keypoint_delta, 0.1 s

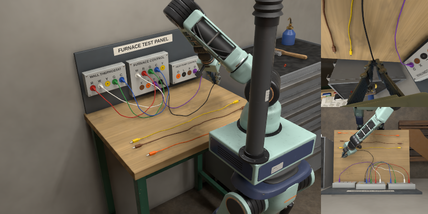R 234 670 1468, 29 82 50, -87 1 49, 11. Base. Camera 785, -3 48 88, 100 6 0

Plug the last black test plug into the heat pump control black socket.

R495490514469501519485501503 B500500500
